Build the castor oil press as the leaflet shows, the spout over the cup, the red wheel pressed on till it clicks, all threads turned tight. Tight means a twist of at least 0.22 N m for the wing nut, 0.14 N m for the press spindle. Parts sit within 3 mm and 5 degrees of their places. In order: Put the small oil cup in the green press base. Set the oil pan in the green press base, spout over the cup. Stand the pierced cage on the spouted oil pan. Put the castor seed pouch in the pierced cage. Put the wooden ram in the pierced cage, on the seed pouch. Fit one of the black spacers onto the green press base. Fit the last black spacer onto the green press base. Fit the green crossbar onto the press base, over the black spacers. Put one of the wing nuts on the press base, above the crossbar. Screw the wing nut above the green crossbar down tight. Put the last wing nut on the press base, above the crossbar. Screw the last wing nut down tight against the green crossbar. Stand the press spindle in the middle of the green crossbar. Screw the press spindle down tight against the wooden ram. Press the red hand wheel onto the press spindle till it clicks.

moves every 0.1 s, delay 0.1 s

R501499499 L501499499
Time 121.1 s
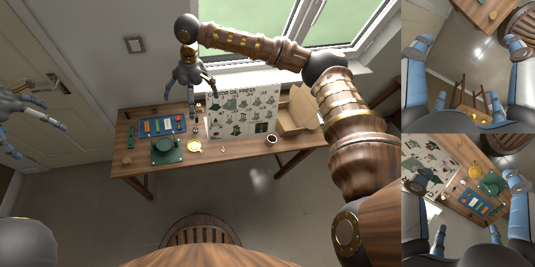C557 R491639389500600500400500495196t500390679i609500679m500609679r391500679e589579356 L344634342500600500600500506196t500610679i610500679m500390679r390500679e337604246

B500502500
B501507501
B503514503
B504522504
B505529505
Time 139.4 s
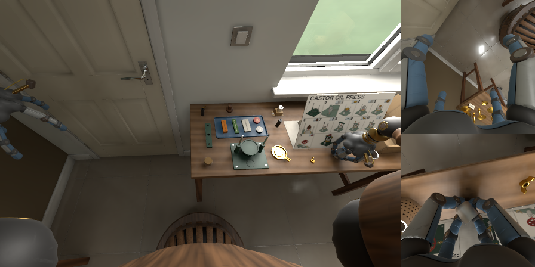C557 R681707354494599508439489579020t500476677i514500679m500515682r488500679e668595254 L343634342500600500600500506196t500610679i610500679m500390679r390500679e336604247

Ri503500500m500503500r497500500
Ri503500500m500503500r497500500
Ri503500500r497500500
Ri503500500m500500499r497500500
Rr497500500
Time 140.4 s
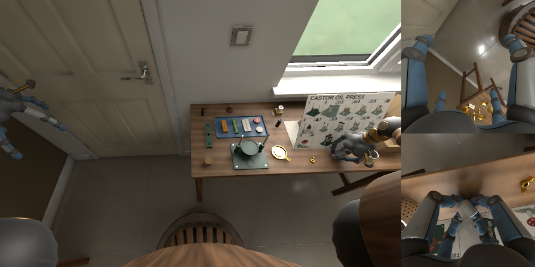C557 R681707354494599508439489579026t500471676i522500679m500516680r479500679e668595254 L343634342500600500600500506196t500610679i610500679m500390679r390500679e336604247

Rt500495500m500499499
Rt500494501
Rt500493502
Rt500494501
hold
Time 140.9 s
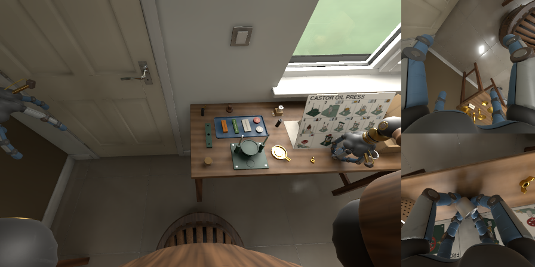C557 R681707354494599508439489579034t500461678i522500679m500515679r478500679e668595254 L343634342500600500600500506196t500610679i610500679m500390679r390500679e336604247

hold
hold
Rt500492501i503500500r497500500
hold
Rt500492501i503500500r497500500
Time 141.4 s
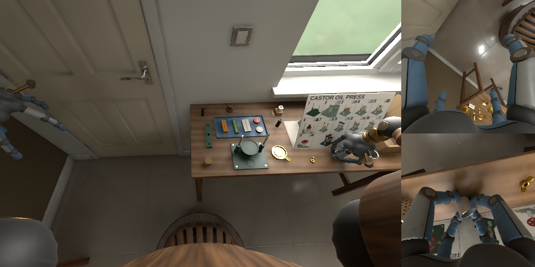C557 R681707354494599508439489579041t500454678i524500679m500515679r476500679e668595254 L343634342500600500600500506196t500610679i610500679m500390679r390500679e336604247

Rt500493500i503500500r497500500
Rt500494500
Rt500494500i502500500
R500500499t500493500
Rt500493500
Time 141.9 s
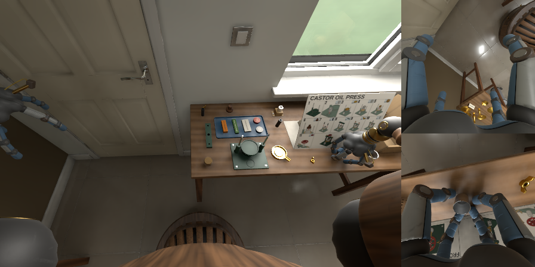C557 R682707354494599508439490579049t500446678i527500679m500515679r473500679e668594254 L343634343500600500600500506196t500610679i610500679m500390679r390500679e336604247

Rt500492500
Rt500493501
hold
Rt500499502
Rt500501501i513500500m500516501r486500500
R501499498502499500500t500506501m500526500
